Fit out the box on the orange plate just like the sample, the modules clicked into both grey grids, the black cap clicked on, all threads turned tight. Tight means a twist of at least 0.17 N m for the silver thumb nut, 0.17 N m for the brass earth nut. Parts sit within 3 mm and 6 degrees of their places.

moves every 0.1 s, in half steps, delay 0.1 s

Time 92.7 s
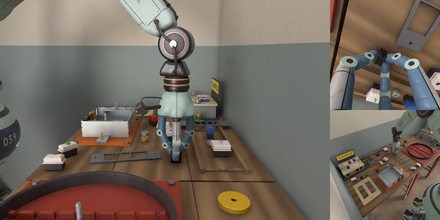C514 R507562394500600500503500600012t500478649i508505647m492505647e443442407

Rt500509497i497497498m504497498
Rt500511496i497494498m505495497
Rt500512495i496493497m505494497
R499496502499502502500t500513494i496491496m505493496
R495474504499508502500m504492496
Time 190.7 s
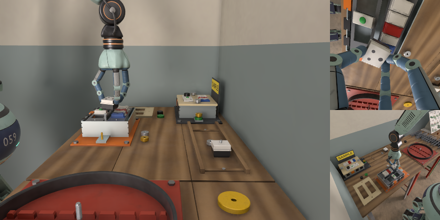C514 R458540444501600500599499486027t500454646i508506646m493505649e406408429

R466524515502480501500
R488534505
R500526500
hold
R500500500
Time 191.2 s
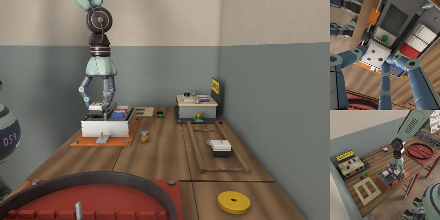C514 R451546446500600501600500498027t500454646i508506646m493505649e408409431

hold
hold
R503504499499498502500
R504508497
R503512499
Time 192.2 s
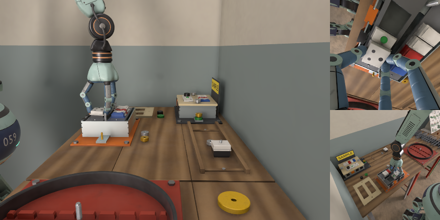C514 R452551446499600500600501499027t500454646i508506646m493506649e413412432

hold
Rt500488500i501498500m496501500
Ri502496500
Rt500488499
Rt500491499i501499500
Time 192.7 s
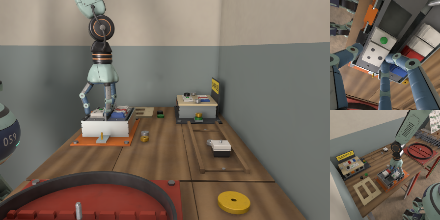C514 R452551446499600500600501499037t500443646i509504647m490506648e413412432

Rt500497500i500499500
Rt500500501i499500500m499500500
Rt500502501i498500500
Ri498501500
Rt500501500i498500500
hold
Ri500499500
Ri501500500
R500498500
R502484501i502499499
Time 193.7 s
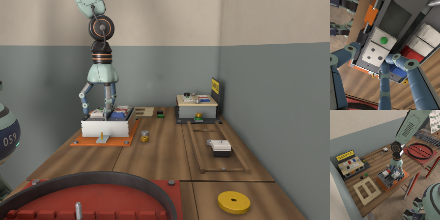C514 R452551446499600500600501499039t500441647i508506647m489506649e413412432

R500470500i501499500
R484474500
R468486500
R467500502t500499500
R474506501
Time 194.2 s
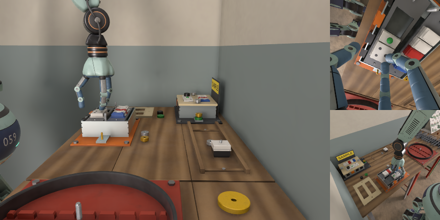C514 R447546446500600500600500499039t500441647i509505647m489506649e406408431

R486514501
R495520502
R500524500
R500526500
R497534501i499501500
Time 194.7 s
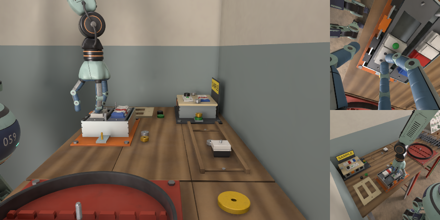C514 R446549446500600500600500499038t500440647i509504646m489504647e408409432

R496538503
R495538502501500503500
hold
hold
R495504502m500502502
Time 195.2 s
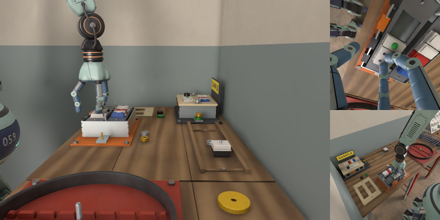C514 R446549446502600500600498499038t500440647i509502645m489503645e408409432

R504478497500494504500
R544474483501478503500
R582484464501460503500
R602498454500452500500
R605500456500450500500
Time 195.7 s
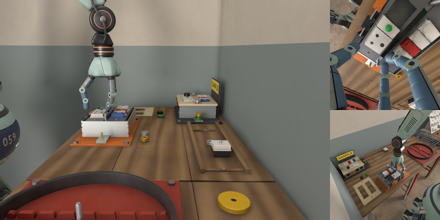C514 R460546440499600501597500524039t500440647i508505647m489505647e412411429

R603500455500450500500
R601500456498450499500
R603500455499450497500
R603502455499450497500
R601504456499450497500
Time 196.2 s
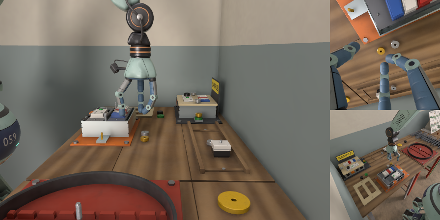C514 R488546428499600500576500565039t500440647i508505647m489505647e427422424

R602504457498450499500
R602504457500450500500
R602506454501450498500
R601510456499450497500
R602512457499450497500
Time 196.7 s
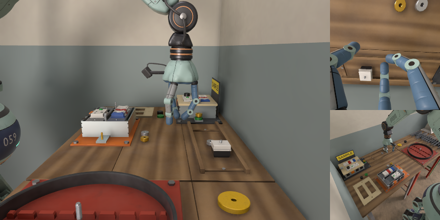C514 R516547416499600500538500593039t500440647i508505647m489505647e442439418

R597516458499452497500
R588522462499456497500
R566534473499466497500
R539540483501476498500
R518528492
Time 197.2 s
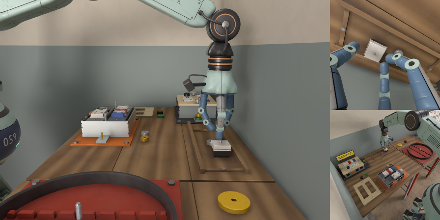C514 R535554407499600500503500600039t500440647i508505647m489505647e454464414

R505510498499496497500
hold
hold
Rt500502500i507504500m496503500
hold
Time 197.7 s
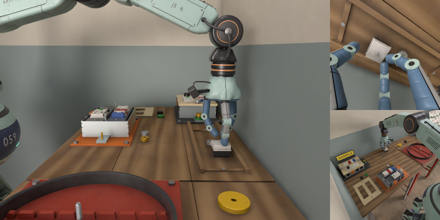C514 R536555407500600500501500600040t500441647i509506647m488506647e454465414

Ri506503500m497503500
hold
hold
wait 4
R503516504
R503530506500502500500
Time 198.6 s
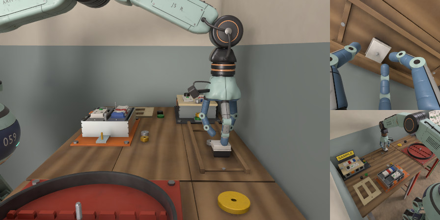C514 R536555407500600500501500600046t500442647i515509647m485509647e454465414

R502532505
R499522502
R500510500
hold
R500500500
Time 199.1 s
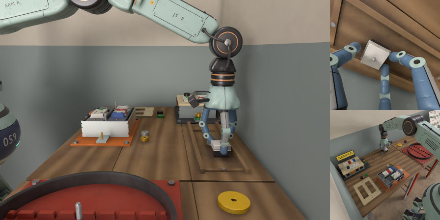C514 R536561408500600500502500600046t500442647i515509647m485509647e455469414

hold
Rt500513500
hold
Rt500512500
Rt500511500
Rt500512499i500499500m500499499
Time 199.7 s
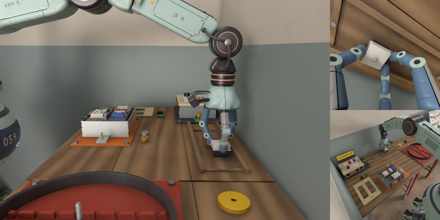C514 R536561408500600500502500600039t500454647i515510647m485510647e455468414

Ri500497500m500497499
R500502500i499495499m500495498
Ri499493498m500494498
Ri499492498m500492498
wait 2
R496474503500508500500
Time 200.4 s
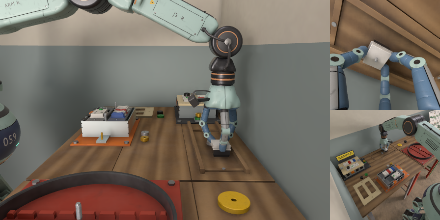C514 R536561408500600500502500600036t500456647i514509646m484509646e455468414

R489446508500516500500
R467430523500528500500
R442434538500540500500
R424446549500546500500
R414460555501546503500
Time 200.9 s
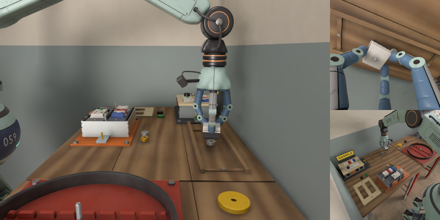C514 R527547414501600500526500596036t500456647i514508646m484508646e446446418

R408472558501546503500
R407480560501546503500
R406486562502546501500
R407490563500546500500
R406492562499546502500
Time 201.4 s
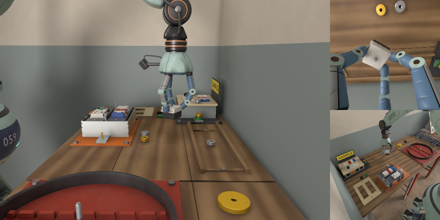C514 R502541430501600500565499576036t500456647i514508646m484508646e431425426

R407494560501546503500
R407496560502546501500
R406498562502546501500
R406500562501546503500
R408500561501546503500
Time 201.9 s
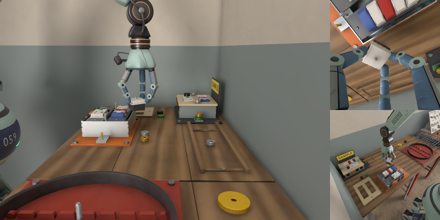C514 R477540446501600500591499542036t500456647i514508646m484508646e416414432

R409500559502546501500
R410500557502544501500
R420502552502540501500
R437506543501532503500
R464524523501518503500
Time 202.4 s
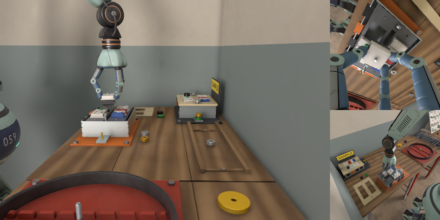C514 R453540461501600500600499503036t500456647i514508646m484508646e406409436

R489538508
R500528500
R500510500
R500500500
hold
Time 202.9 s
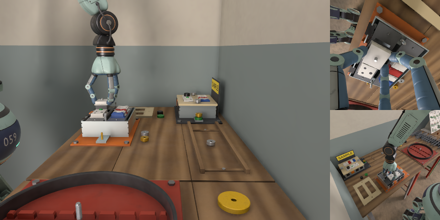C514 R450546463500600501600500498036t500456647i514508646m484508646e409411438

R502500501
R503504502
R503510502500498500500
R502514501
R502516501
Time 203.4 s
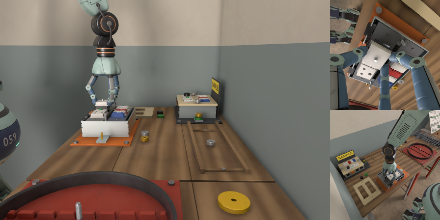C514 R451547464500600501600500499036t500456647i514508646m484508646e411412439

R500518500
R500518500
R500512500
hold
hold
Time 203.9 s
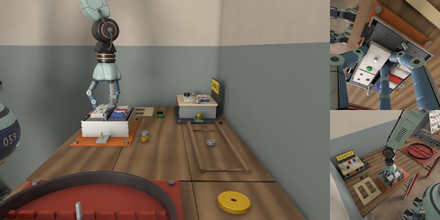C514 R451551464500600501600500499036t500456647i514508646m484508646e413414441

hold
Rt500487500i501501500m501501501
Rt500488500m502501501
Rt500488500i502501501m503501501
Rt500490499m502500500
Rt500495499i501500500m500500499
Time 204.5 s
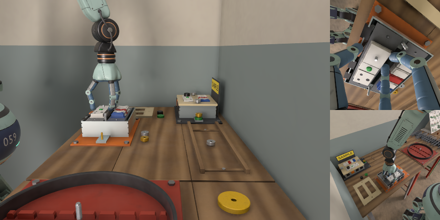C514 R451551464500600501600500499045t500443647i516509647m486509647e413414440

Rt500499500i499499500
hold
Rm499499500
Ri499499499
hold
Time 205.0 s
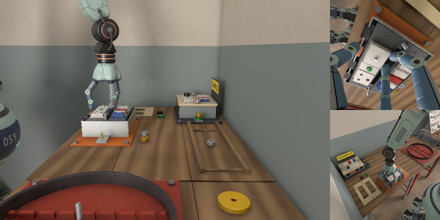C514 R451551464500600501600500499047t500441647i515509647m486509646e413414440

Ri499499498m498499501
hold
R500496500i499498499m498498501
R503482499m499498500
R500470500m500498499
R482474499i500500501m501500499
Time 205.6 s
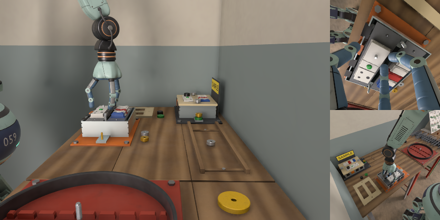C514 R451548464500600501600500499046t500441647i514507646m484507647e411412439

R466486499t500501500
R466498499m501502500
R473506499i500501500
R486514501
R496520500
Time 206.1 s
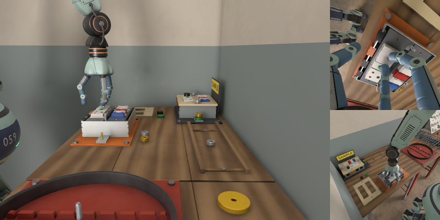C514 R444547463500600501600500499046t500442647i515508646m485509647e407410439

R500524500
R500524500
R497532501i501502502m500502502
R496538500i499503502m502502502
R496538500i497503502m506502501
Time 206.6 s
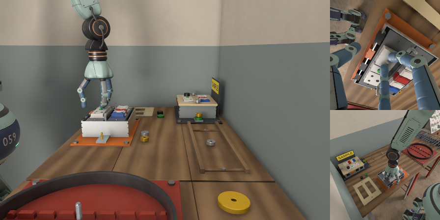C514 R445550463502600501600498499045t500442647i515506644m485507644e409411440

Ri494504501m507503501
Ri493504501
hold
R496532500i500503504m501503504
R496506500i501506505m501505505
R501480503500494504500i500507506m504505505
R530468519501472503500i502508505m502506504
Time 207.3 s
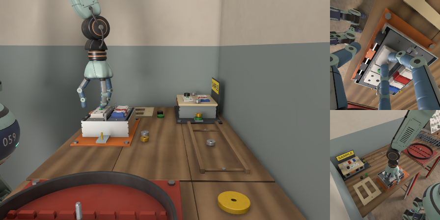C514 R444549464501600501600499500046t500442647i515509648m485509647e407410439

R563466535499450502500i501501501m501501501
R581480548499438502500i500496497m499497498
R588492552500434500500i499495496m498496497
R590498553500432500500
R586500551500432500500i500499499
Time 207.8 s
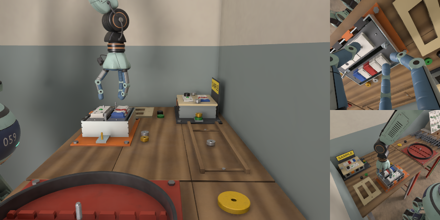C514 R463543474499600500588501548046t500442647i515510647m486509647e415417444

R587504554501430498500i500499500
R587508554501430498500
R586518551501430498500
R583528549501432498500
R570544542501436498500
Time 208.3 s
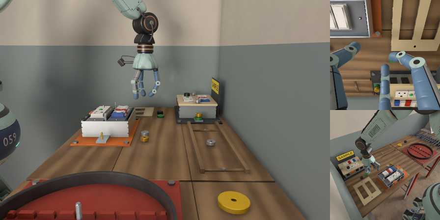C514 R486545488499600500540501592046t500442647i515509647m485509647e429432453

R553556532501442498500
R532560520501454498500
R514556508501468498500
R503534502501484498500
hold
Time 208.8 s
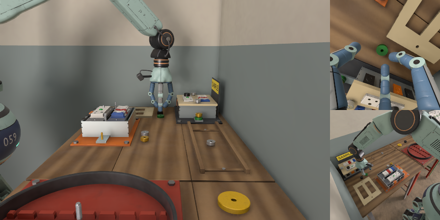C514 R496559495499600500499500600046t500442647i515509647m485509647e437446458

hold
R498500499
hold
R499508502
R497522505
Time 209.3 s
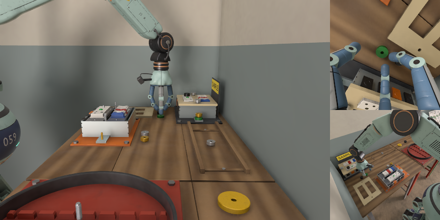C514 R496560494500600500498500600046t500442647i515509647m485509647e437446458

R496530507
R498526503
R498518495
R500508484
R500502475
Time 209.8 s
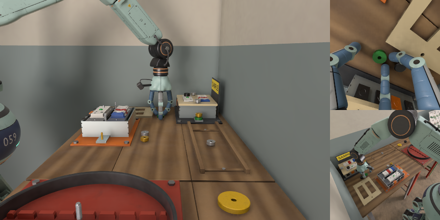C514 R496566495500600500498500600046t500442647i515509647m485509647e438448459

R500500468
R502500464m500499500
R502500469
R500500475
R501500482
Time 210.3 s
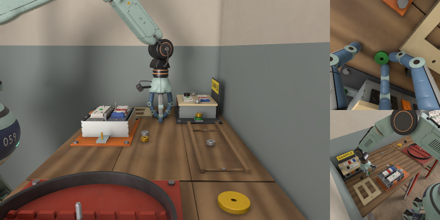C514 R496566486500600500498500600046t500442647i515509647m485508647e439446455

R499500490
R499500497
hold
hold
hold
R500498500t500514500i508505486m492505486
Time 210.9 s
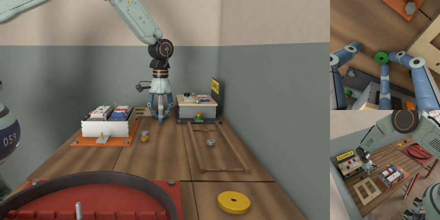C514 R496566485500600500498500600046t500442647i515509647m485508647e439445454

R500494500
R500490500t500512499m492505489
R498492499t500510492
R498494499500498500500t500511489
R501494498500496500500t500511488
